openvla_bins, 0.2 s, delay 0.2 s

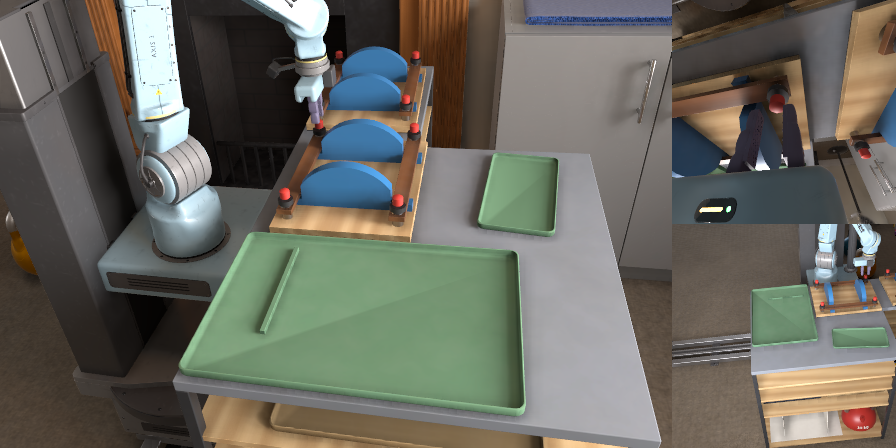R -37 -236 1305, 10 82 56, 20 -57 79, 24. Base. Camera 654, -6 -81 -58

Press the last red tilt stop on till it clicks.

129 133 130 128 127 129 85 128 128 128
